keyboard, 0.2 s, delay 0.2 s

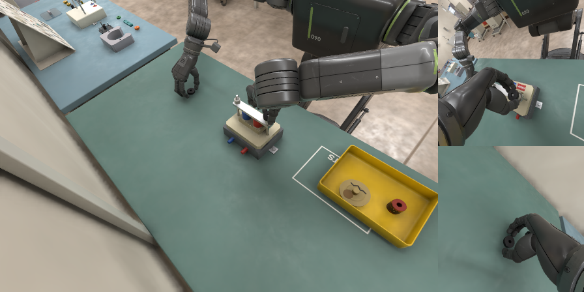R -185 591 657, 0 100 0, -72 0 -69, 37, tips 15 21 125, 24 73 125, 7 72 125, -10 40 66, -22 39 59. L 73 459 391, -1 100 0, 2 0 -100, 23, tips 16 -28 124, 24 -65 125, 6 -66 125, -10 -40 61, -21 -39 55. Base. Camera 606, -11 83 55, 99 13 0

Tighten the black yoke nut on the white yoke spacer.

L> r1 w1 e23 x15 ring 0 -1 -1 little 0 -1 -1
